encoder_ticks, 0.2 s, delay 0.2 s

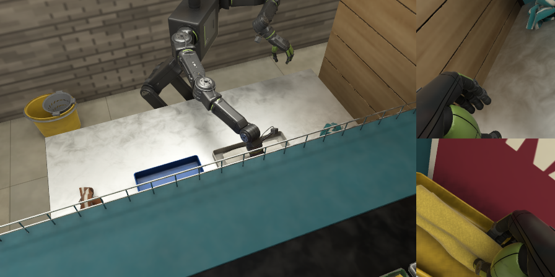R joints 86 52 -97 26 -89 47 -155, 605 -646 892, 8 11 -99, 71 -71 -3, 12, tips 16 34 123, 20 63 125, 4 61 124, -13 58 122, -28 59 109. L joints 93 21 -86 112 -133 91 -94, 498 0 1001, 17 0 -98, -98 5 -17, 41, tips 15 -19 124, 21 -75 125, 4 -75 125, -12 -75 121, -27 -77 110. Torso joints 382. Base. Camera 706 -1508 2164, -25 59 -77, 93 36 -2
3022,2640,946,2348,1036,2584,283,12,16,34,123,20,63,125,4,61,124,-13,58,122,-28,59,109,3105,2292,1067,3320,537,3079,974,41,15,-19,124,21,-75,125,4,-75,125,-12,-75,121,-27,-77,110,382,0,0,2048

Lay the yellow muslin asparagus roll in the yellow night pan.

3016,2620,930,2330,1015,2575,299,20,15,28,124,21,66,125,4,66,125,-13,65,121,-28,68,109,3105,2292,1067,3319,537,3079,974,41,15,-20,124,21,-74,125,4,-74,125,-13,-75,121,-27,-77,110,382,0,0,2048
